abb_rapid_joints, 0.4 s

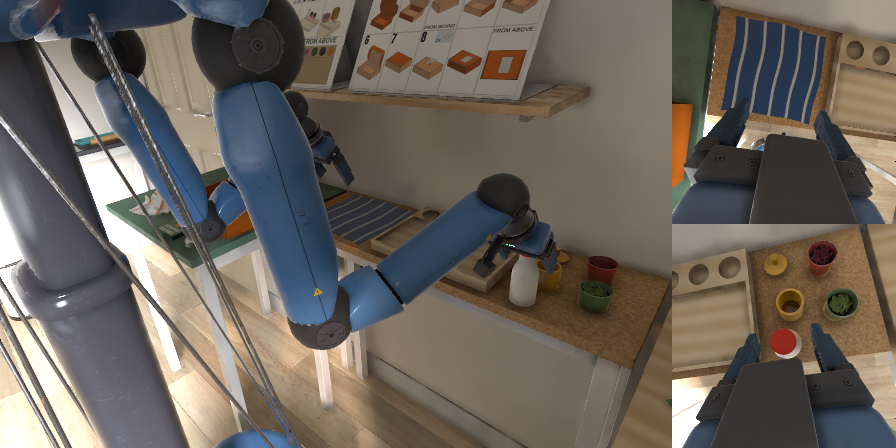R joints 26 0 118 17 -82 -24, 525 -361 99, 64 1 -77, 1 -100 0, 74. L joints -13 8 129 -7 -106 9, 516 145 170, 50 1 -86, 0 -100 -1, 94. Torso joints 670. Base. Camera -181 -608 526, 61 66 -44, 71 -70 -8
T_ROB_R: MoveAbsJ [26.0,0.4,118.0,16.9,-82.2,-23.7], vmax, fine, tool0;
T_ROB_R: g_MoveTo 74.0;
T_ROB_L: MoveAbsJ [-12.5,7.6,128.6,-6.8,-106.5,8.8], vmax, fine, tool0;
T_ROB_L: g_MoveTo 94.0;
Set_torso [670.4];
Set_base [0.0,0.0,0.0];

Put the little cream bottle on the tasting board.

T_ROB_R: MoveAbsJ [25.9,-1.4,112.4,17.2,-74.9,-25.8], vmax, fine, tool0;
Set_base [0.1,0.0,0.0];
